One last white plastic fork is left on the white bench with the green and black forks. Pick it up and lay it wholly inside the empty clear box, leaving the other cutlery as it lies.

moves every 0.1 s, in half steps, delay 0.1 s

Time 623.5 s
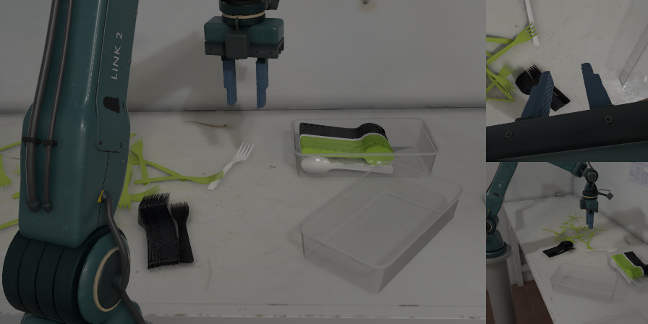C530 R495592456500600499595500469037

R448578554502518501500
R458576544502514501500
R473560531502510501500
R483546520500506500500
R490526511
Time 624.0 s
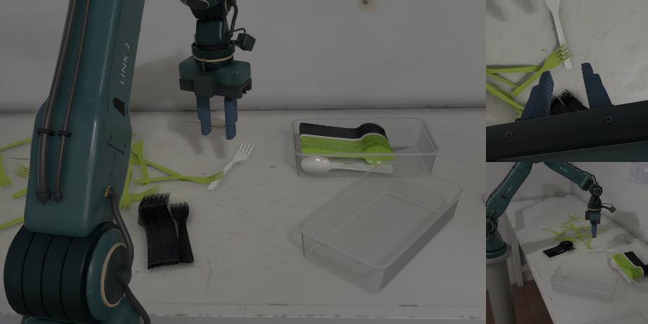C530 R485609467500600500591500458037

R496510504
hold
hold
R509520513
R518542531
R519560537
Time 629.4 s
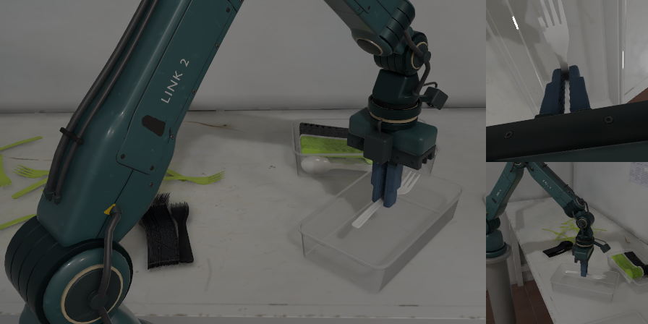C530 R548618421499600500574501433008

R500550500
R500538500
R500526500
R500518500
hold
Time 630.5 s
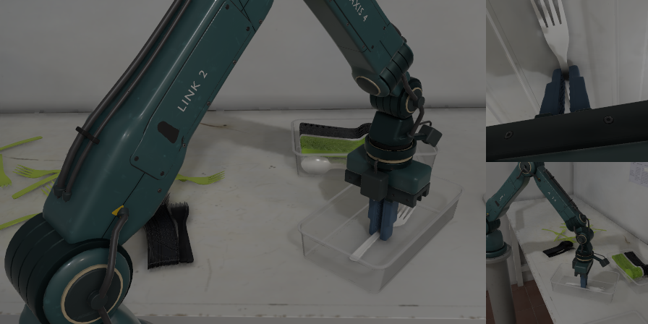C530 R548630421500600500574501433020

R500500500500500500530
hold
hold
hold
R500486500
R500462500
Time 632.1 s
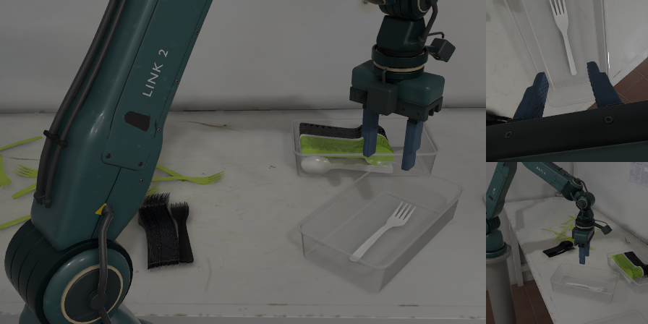C530 R548597421500600500574500433050

hold
hold
hold
hold
hold
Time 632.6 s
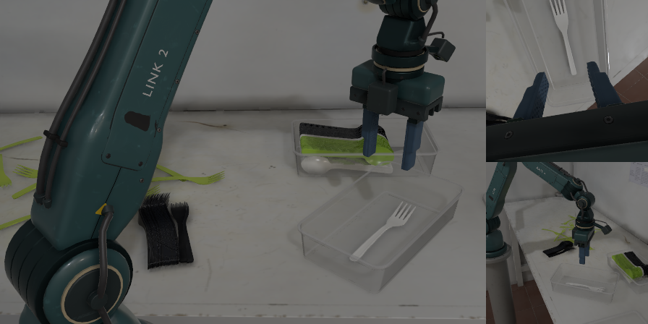C530 R548597421500600500574500433050

hold
hold
hold
hold
hold
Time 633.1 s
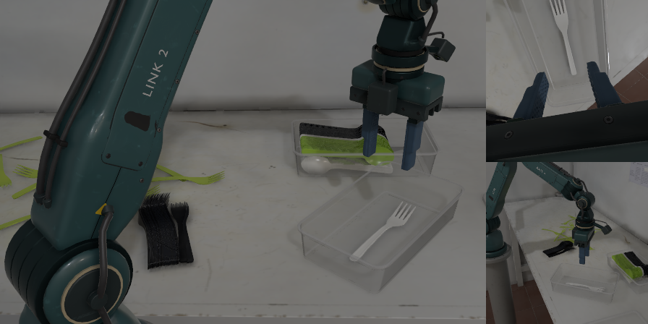C530 R548597421500600500574500433050

done
